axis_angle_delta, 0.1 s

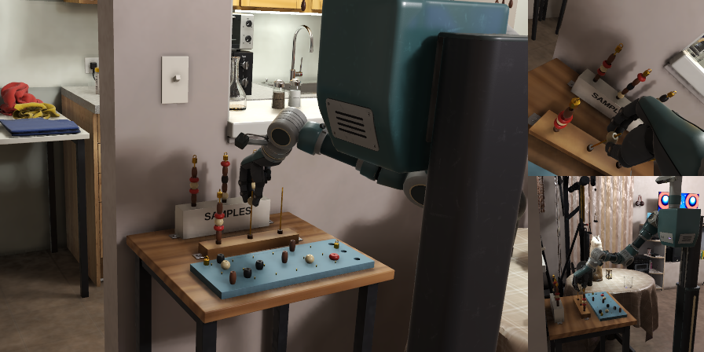R 608 -71 126, 5 0 -100, 100 1 5, 13, tips 14 31 125, 24 59 126, 6 59 126, -10 41 59, -22 41 53. Base. Camera -636 640 574, 83 -49 -26, -50 -86 5

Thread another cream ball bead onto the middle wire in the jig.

position: 0.0 0.0 -3.9; rotation: 0.35 -0.94 0.04 0.1; gripper: 0.0; thumb: 0.1 0.8 -0.2; index: -0.1 -0.4 -0.1; middle: 0.0 -0.3 -0.1; ring: 0.0 0.0 0.0; little: 0.0 0.0 0.0
base: 0.0 0.0 0.0
